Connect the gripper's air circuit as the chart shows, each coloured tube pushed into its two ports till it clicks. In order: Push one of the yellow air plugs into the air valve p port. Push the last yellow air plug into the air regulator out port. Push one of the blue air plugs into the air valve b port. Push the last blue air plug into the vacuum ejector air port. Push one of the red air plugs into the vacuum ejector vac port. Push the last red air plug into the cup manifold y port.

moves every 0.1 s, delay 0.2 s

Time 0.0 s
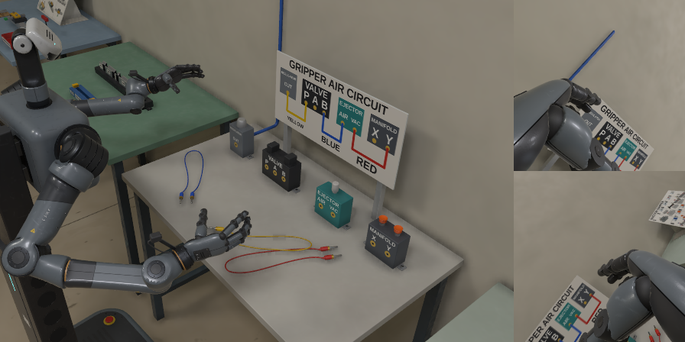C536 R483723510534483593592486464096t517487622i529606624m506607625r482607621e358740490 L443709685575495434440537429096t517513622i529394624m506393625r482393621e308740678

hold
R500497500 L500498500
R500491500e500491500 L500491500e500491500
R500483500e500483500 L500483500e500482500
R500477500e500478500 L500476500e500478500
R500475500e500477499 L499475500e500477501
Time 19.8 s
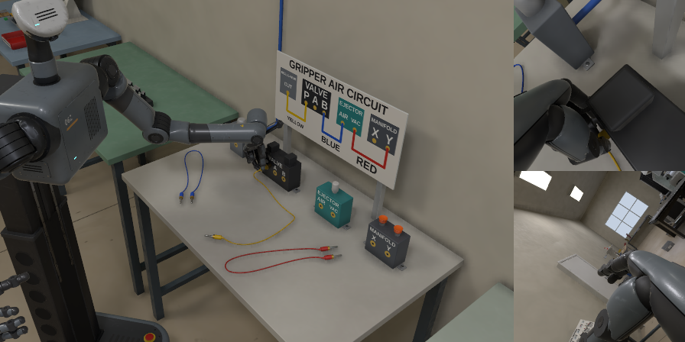C536 R387701423595482526524486404096t517487622i529606624m506607625r482607621e300718514 L510790665527591468545459421007t515467624i525441625m506447625r486458557e420735641

L502500501t502506500i501492500m500488500r500501507
L499500500t502508500i501492500m500487500r500501506
L495499497i501493500m500488500r500501505
L491495494t500503500i500495500m500495500
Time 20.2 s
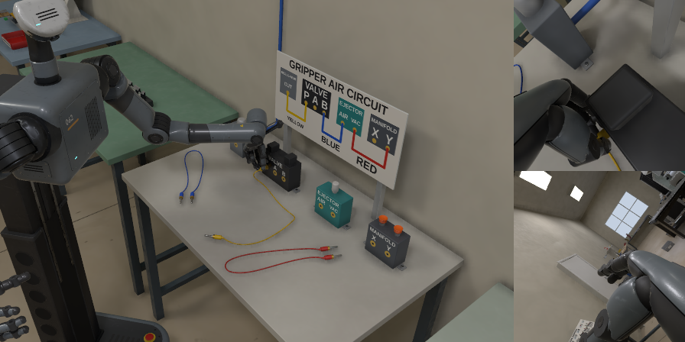C536 R388701424595483526524486404096t517487622i529606624m506607625r482607621e300718514 L511789665527591468544459420017t516470623i525436625m506438625r487459563e419736641

L485484488501500500500i500499500m500499500e484508501
L477475482503502500500i500501500e476511501
L472466478507506498500
L469461475512509497500
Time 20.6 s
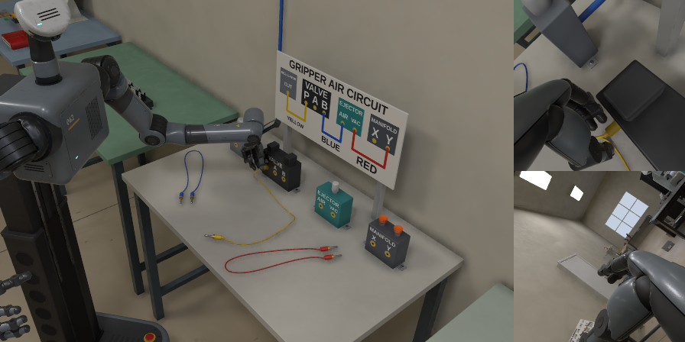C536 R388701424595483526524486404096t517487622i529606623m506607625r482607621e300718514 L505785662527591469544460420028t517475623i526430625m506431625r487460567e412739641

L467461474517513495500
L466463474519516493500
L466466474519517492500e458501516
L468469476517515492500e463497518
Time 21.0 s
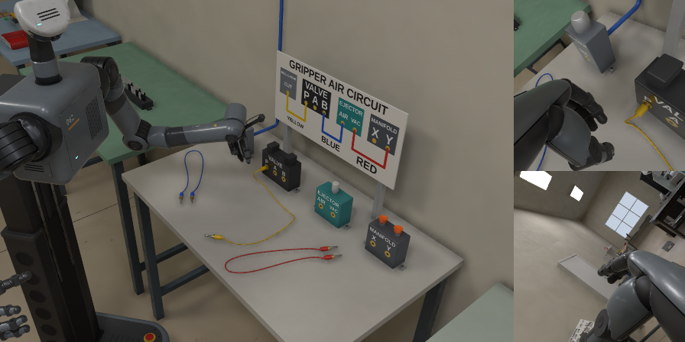C536 R388701424595483526524486404096t517487622i529606623m506607625r482607621e300718514 L492769651530594484528476407027t517475623i525431625m506432625r487460567e395743643

L475476482511510494500e474497513
L484484488506506496500
L493492494
hold
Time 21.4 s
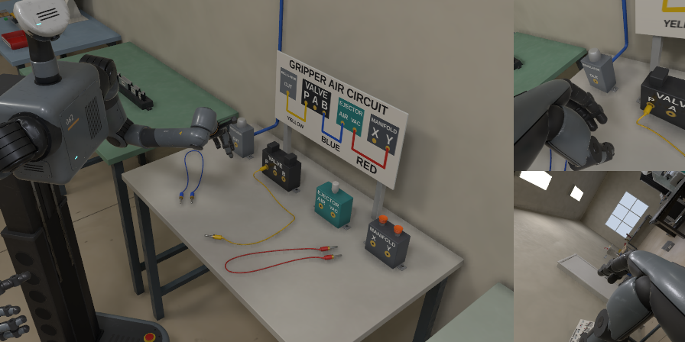C536 R388701424595483526524486404096t517487622i529606623m506607625r482607621e300718514 L479757643539592498509494401027t517475623i525432625m506432625r487460567e383742649

hold
hold
hold
L500500498500502500500
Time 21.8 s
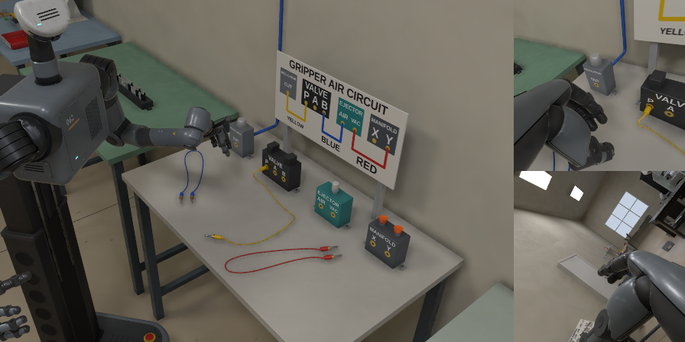C536 R388701424595483526524486404096t517487622i529606623m506607625r482607621e300718514 L479756642539592498507495400027t517475623i525432625m506432625r487460567e383742649

L503502494500505502500
L506505488499510504500
L510507482498515506500
L512509475498521508500
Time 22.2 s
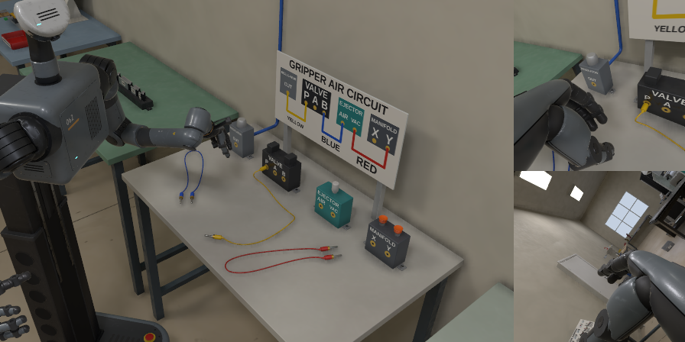C536 R388701424595483526524486404096t517487622i529606624m506607625r482607621e300718514 L480757639536593495499495400027t517475623i525432625m506432625r487460567e384742649

L512511469498526509500
L512512464498531510500
L511514460499535512500
L509514457499539512500e521493510
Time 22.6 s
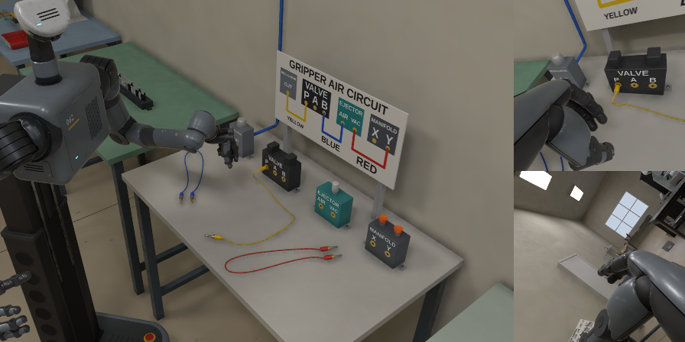C536 R388701424595483526524486404096t517487622i529606624m506607625r482607621e300718514 L484762626518597483464490407027t517475623i525432625m506432625r487460567e389741651

L506515454499543512500e521491511
L502515454499546511500e522491509
L497515455499548510500e523490509
L493515457499550510500e524488509
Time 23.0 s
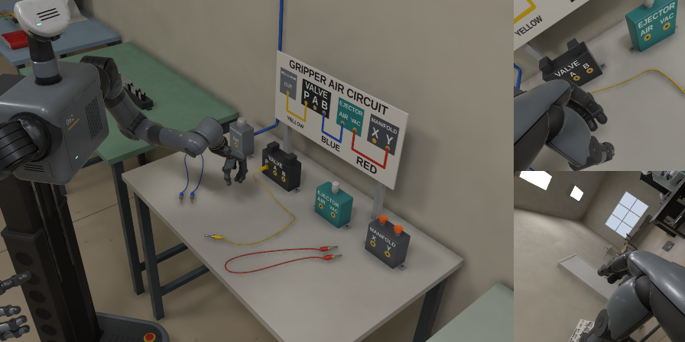C536 R388701424595483526524486404096t517487622i529606624m506607625r482607621e300718514 L486769607488597481419479445027t517475623i525432625m506432625r487460567e399738654

L491515461499551509500e524487508
L489515465498551507500e524485509
L488514470496550505500e524484509
L487512476495548504500e523482509
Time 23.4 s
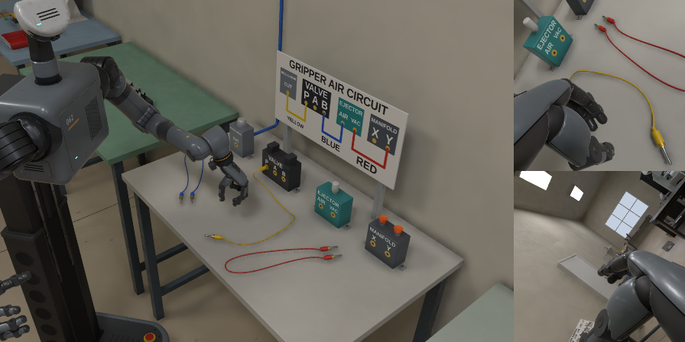C536 R388701424595483526524486404096t517487622i529606623m506607625r482607621e300718514 L481776590466594500407466514027t517475623i525432625m506432625r487460567e410732657

L487511481494546503500e522481509
L489510486493543502500e522480508
L491509490492539500500e520480508
L493508493490536499500e518480508
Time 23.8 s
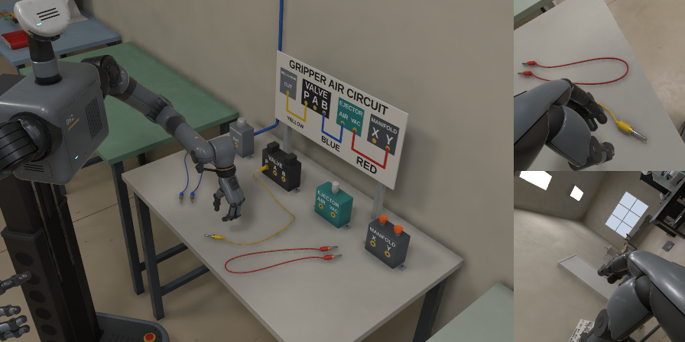C536 R388701424595483526524486404096t517487622i529606624m506607625r482607621e300718514 L476781583467593518440465572027t517475623i525432625m506432625r487460567e420724661

L496507497490532498500e517480507
L499504499489528497500e515480507
L500503500489524496500e513480506
L502502501490521495500e511481505
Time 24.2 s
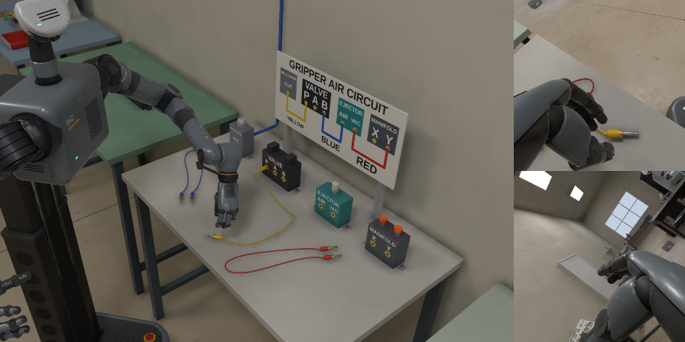C536 R388701424595483526524486404096t517487622i529606624m506607625r482607621e300718514 L474784581479596518481478596027t517475623i525432625m506432625r487460567e427716663

L504501503491517495500e510483504
L505500503492514495500e509485504
L506500503492511495500e507486504
L506499503493509496500e506488503
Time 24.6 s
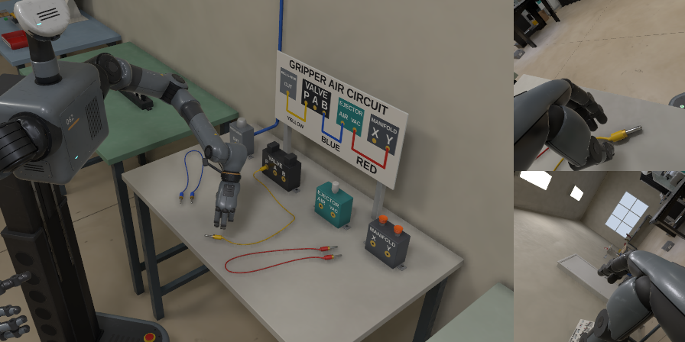C536 R388701424595483526524486404096t517487622i529606624m506607625r482607621e300718514 L476784581491599508509493599027t517475623i525432625m506432625r487460567e432708665

L505499503495507496500e504491502
L504499502497505497500e503494501
L503499502498503498500e502495501
hold
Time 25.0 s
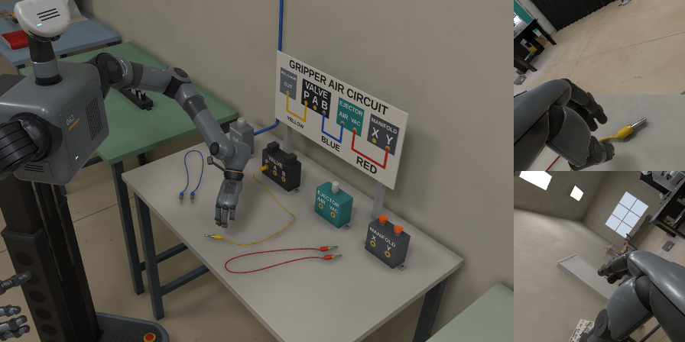C536 R388701424595483526524486404096t517487622i529606623m506607625r482607621e300718514 L479784582496600502518499598027t517475623i525432625m506432625r487460567e434704666

hold
L498506497
L496513494
L492522490499499500500
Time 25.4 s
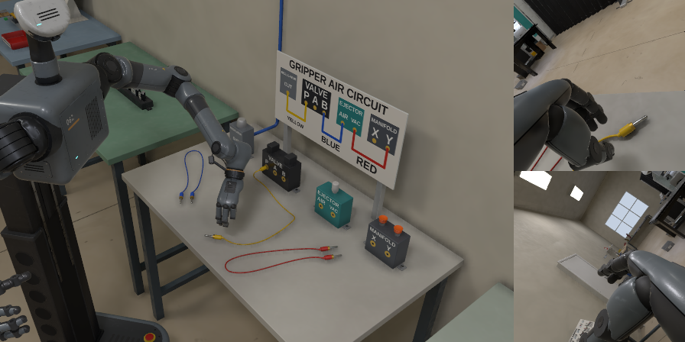C536 R388701424595483526524486404096t517487622i529606623m506607625r482607621e300718514 L479785582497600501519500598027t517475623i525432625m506432625r487460567e434704666

L491528488
L493528491
L496523495500500499500
L498516498
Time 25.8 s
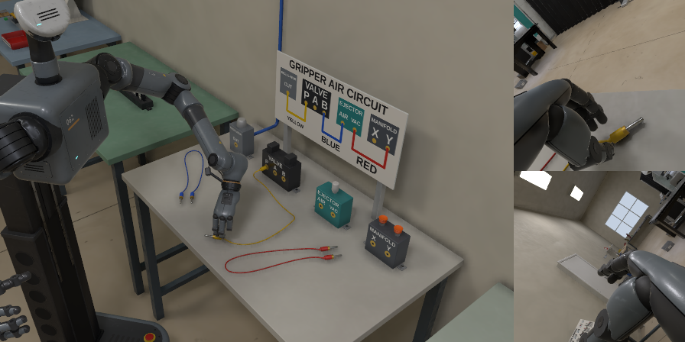C536 R388701424595483526524486404096t517487622i529606623m506607625r482607621e300718514 L476797577497600500518501598027t517475623i525432625m506432625r487460567e433710662

L499509500
hold
hold
hold
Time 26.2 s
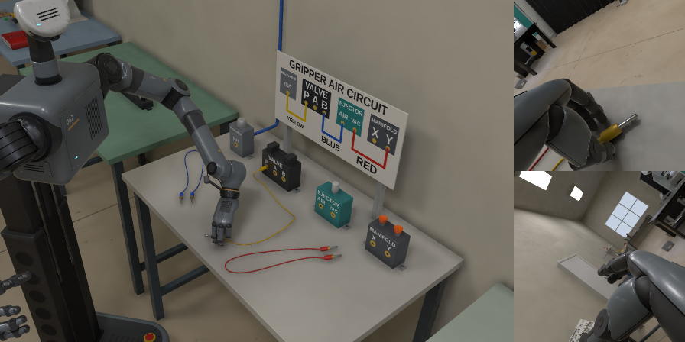C536 R388701424595483526524486404096t517487622i529606624m506607625r482607621e300718514 L475800577497600500518500598027t517475623i525432625m506432625r487460567e433713660

Lt500496500i500505500m500505500
hold
Li500505500m500505500
Lt500496500i500505500m500505500
L500503499t500495500i500505500m500505500
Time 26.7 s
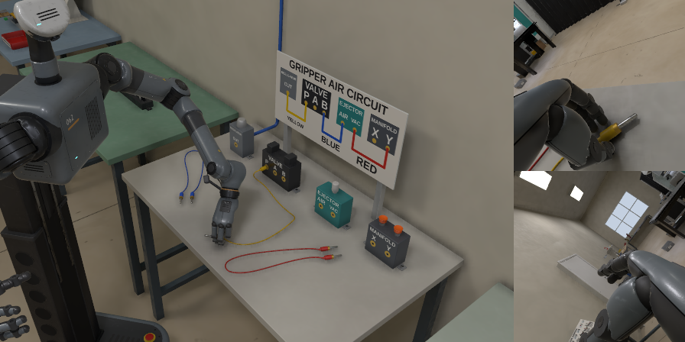C536 R388701424595483526524486404096t517487622i529606623m506607625r482607621e300718514 L475800577498600500518500598021t517473624i525436625m506436625r487460567e433712660

Li499505500m500505500
Lt500494500i499506500m500505500
Lt500493500i499506500m500505500
Lt500495500i500501500m500505500
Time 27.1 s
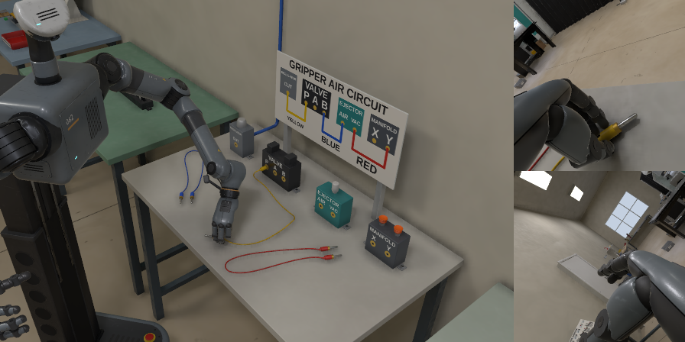C536 R388701424595483526524486404096t517487622i529606624m506607625r482607621e300718514 L475800577498600501518500598013t517472624i524442625m506443625r487460567e433712660

Lt500492498i500504499m500502499
Lt501484495i499508497m500506497r500500498
Lt502477493i499512496m500508496r500500497
Lt502476493i499513496m500509496r500500497
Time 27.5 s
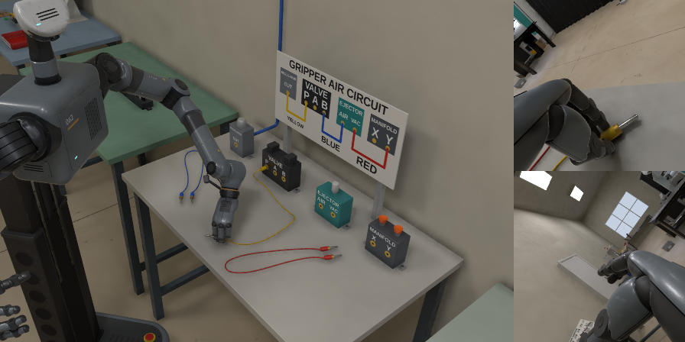C536 R388701424595483526524486404096t517487622i529606624m506607625r482607621e300718514 L475799577498600501518500598010t517471625i524444625m506446625r487460567e433712660

Lt502477493r500500497
Lr500500497
Lt502477493i499513495m500508496r500500497
Lr500500497
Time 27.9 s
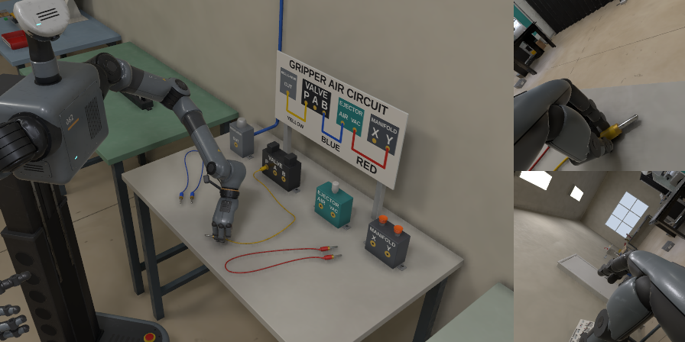C536 R388701424595483526524486404096t517487622i529606624m506607625r482607621e300718514 L475799577498600500518500598007t516469624i524444626m506447624r487460562e433712660

L500501500
L500496501500499500500t503476492r500499497
L499487505500495499500
L498476510499490497500
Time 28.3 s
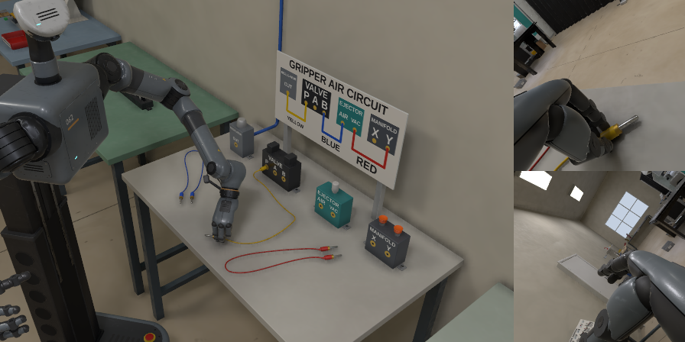C536 R388701424595483526524486404096t517487622i529606623m506607625r482607621e300718514 L475799577497600500518500598007t516469624i524444626m506447625r487460560e433712661

L496473518499483495500m500509495r500499499
L494477524498475493500
L493481528497470493500
L492486528496469493500
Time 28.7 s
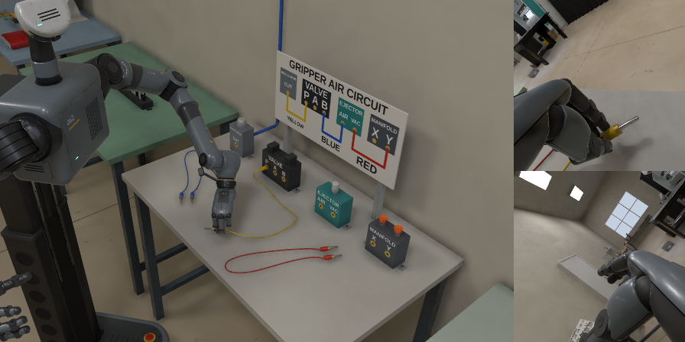C536 R388701424595483526524486404096t517487622i529606624m506607625r482607621e300718514 L475790583503600500498500600007t516469624i524444626m506447625r487458557e425705674

L493489528496469493500
L493492530496468494500
L494494531496468495500
L494495532496468495500r500499499
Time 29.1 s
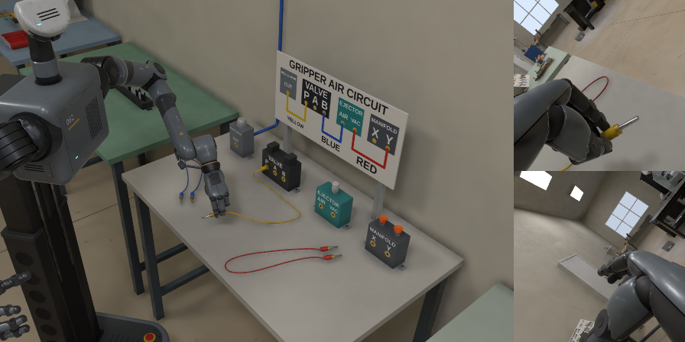C536 R388701424595483526524486404096t517487622i529606623m506607625r482607621e300718514 L472784595514599498455508589007t516469624i524444626m506447625r487458557e400709683

L494496533496467496500
L494497534496466497500
L495498534496467498500
L495498534495467499500
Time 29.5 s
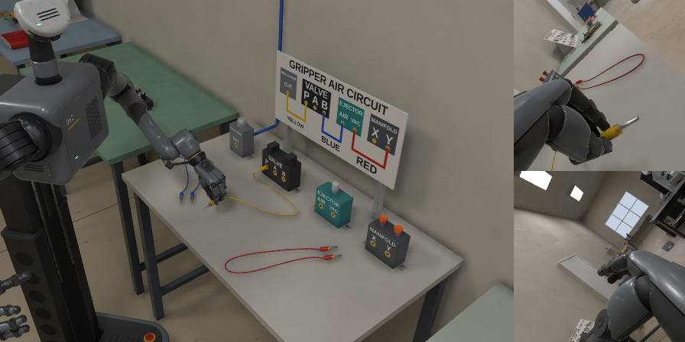C536 R388701424595483526524486404096t517487622i529606624m506607625r482607621e300718514 L469781607520598499420517558007t516469624i524444626m506447625r486457556e370721676

L494499533494467500500
L494499533494468500500
L494500533493468501500
L494500533492468502500e481512459
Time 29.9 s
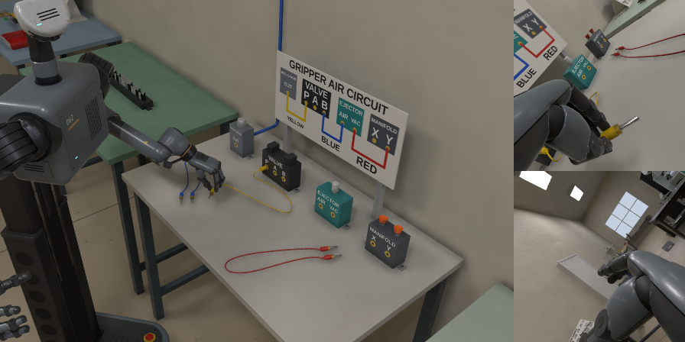C536 R388701424595483526524486404096t517487622i529606624m506607625r482607621e300718514 L467780621522598499403521512007t516469624i524444626m506447625r486457556e350729659

L494501533492468503500e489511463
L495501533492468504500e496511467
L494502532491468504500e502508481
L495502532490469504500e506507490
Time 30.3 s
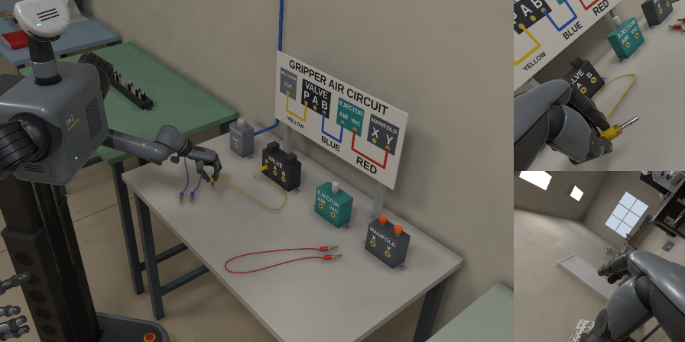C536 R388701424595483526524486404096t517487622i529606623m506607625r482607621e300718514 L465779635520598497408517465007t516469624i524444626m506447625r486457556e344733644

L495502533490469505500e511507497
L495502532489469505500e514507502
L495502531489470505500e516507504
L495503531489470506500e518509501
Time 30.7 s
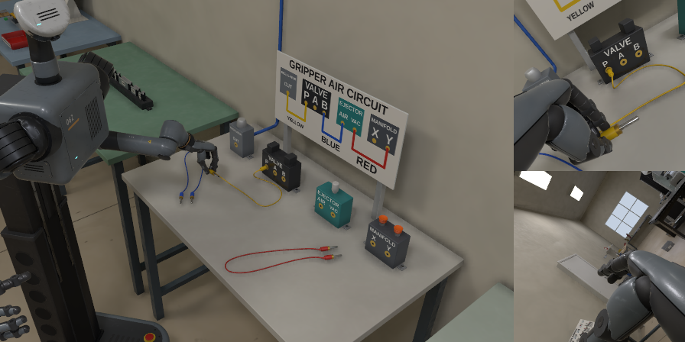C536 R388701424595483526524486404096t517487622i529606623m506607625r482607621e300718514 L463780649517598490433504426007t516469624i524444626m506447625r486457556e348736642

L496503531489470506500e521509501
L496503531489471506500e522509502
L496504532489471506500e525510499
L496505532489470506500e527510497
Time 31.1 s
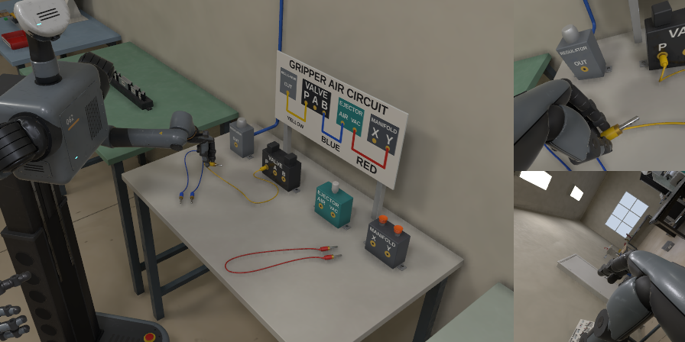C536 R388701424595483526524486404096t517487622i529606623m506607625r482607621e300718514 L461781664516596479478483404007t516469624i524444626m506447625r486457556e356739643

L497506531489470506500e526505507
L497507531489471506500e527504509
L498509532490472506500e530505504
L500513531491472505500e533505502
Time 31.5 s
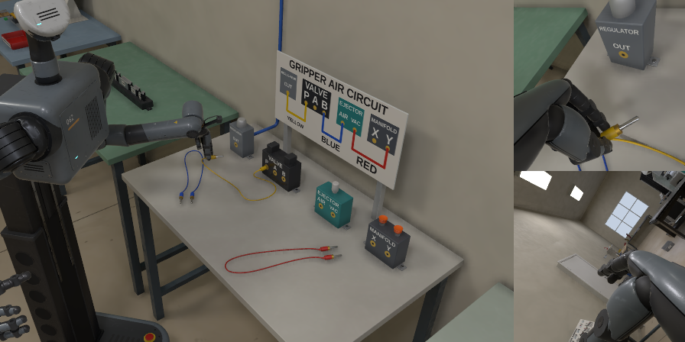C536 R388701424595483526524486404096t517487622i529606623m506607625r482607621e300718514 L460783677520593470523466409007t516469624i524444626m506447625r486457556e368742644

L502513527493477504500
L502511519495484504500
L502508511497491502500
L501503505
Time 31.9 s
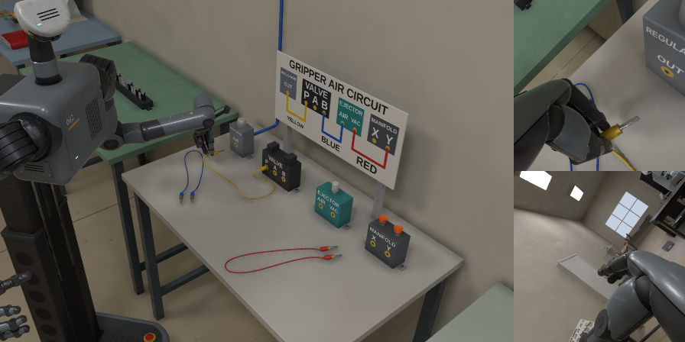C536 R388701424595483526524486404096t517487622i529606624m506607625r482607621e300718514 L460788688525591467552459425007t516469624i524444626m506447625r486457556e380744645

hold
L500499500501500500500
hold
hold
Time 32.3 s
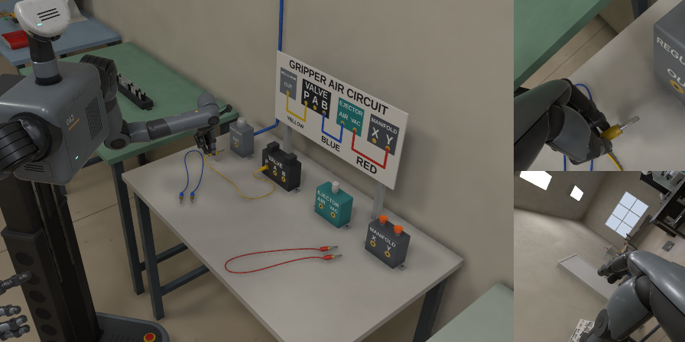C536 R388701424595483526524486404096t517487622i529606624m506607625r482607621e300718514 L461789690526591467556458429007t516469624i524444626m506447625r486457556e382744645

hold
L503500503500499500500
L508501506501498500500
L514501511501497499500
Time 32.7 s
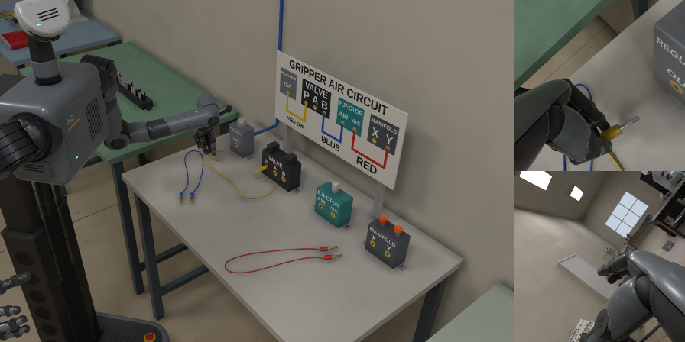C536 R388701424595483526524486404096t517487622i529606623m506607625r482607621e300718514 L461789691526591467557458429007t516469624i524444626m506447625r486457556e382744645

L519501515501496498500
L520501516501497498500
L517501514501497499500
L514500511
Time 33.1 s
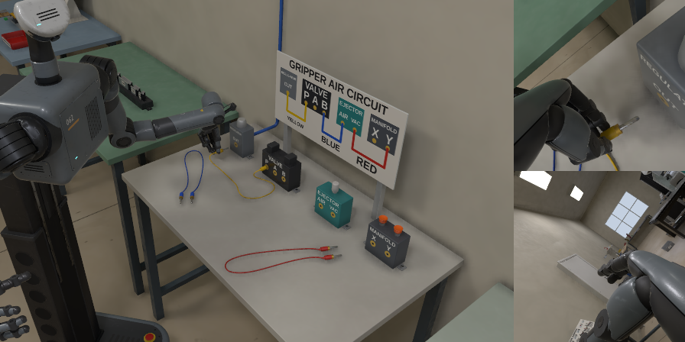C536 R388701424595483526524486404096t517487622i529606623m506607625r482607621e300718514 L468789695529591470559458431007t516469624i524444626m506447625r486457556e390742648

L511499508
L509499508
L509500507
L510500507
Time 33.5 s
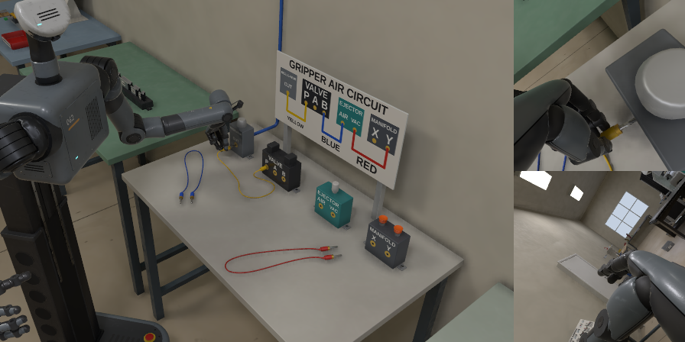C536 R388701424595483526524486404096t517487622i529606624m506607625r482607621e300718514 L474790700530591471560458432007t516469624i524444626m506447625r486457556e396740651

L510499507
L510499507
L510499507
L511499508
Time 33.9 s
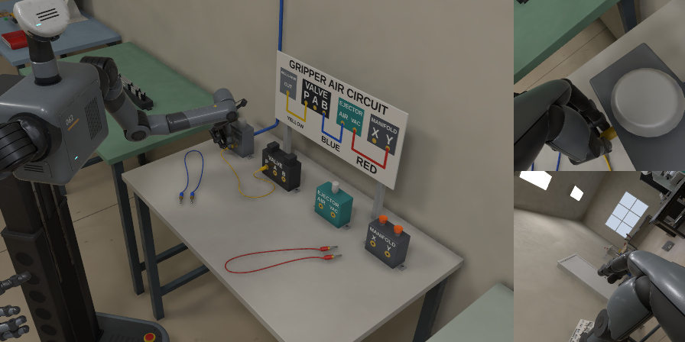C536 R388701424595483526524486404096t517487622i529606624m506607625r482607621e300718514 L477790703529591470561458432007t515469624i524444626m506447625r486457556e400739652

L513500507
R502499502 L512501506
L509500505
L508500504
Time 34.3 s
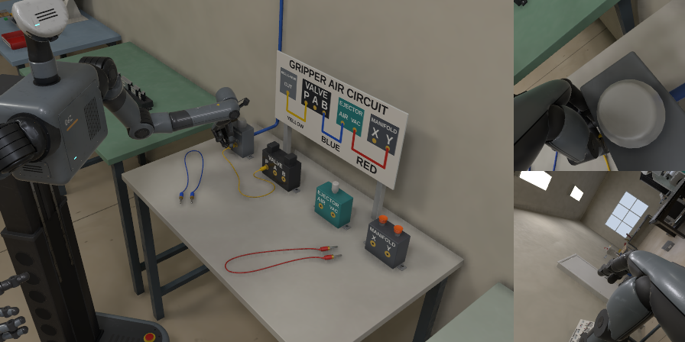C536 R388701424595482526524486404096t517487622i529606623m506607625r482607621e300718514 L479790705529591470561459432006t513468624i524445626m506448624r486457556e403737653

hold
hold
hold
L505500502501500500500t506480494i499511496m500506497r500500501
